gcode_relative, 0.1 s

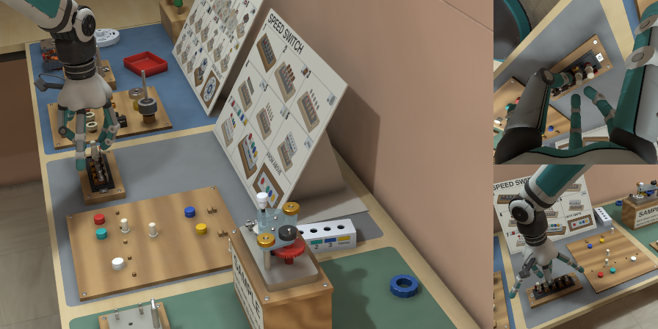R 511 449 880, 0 0 -100, 100 -8 0, 29, tips 0 -22 147, 112 -36 130, 13 18 147, -13 19 146, -109 -35 132. Camera 335 -1027 1642, 28 82 -50, 93 -35 -6

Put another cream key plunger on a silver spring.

G91 G1 X0.2 Y-22.6 Z1.0 A0.0 B0.0 C0.0 S30.2
M100 (index) 0.9 -0.5 -1.2
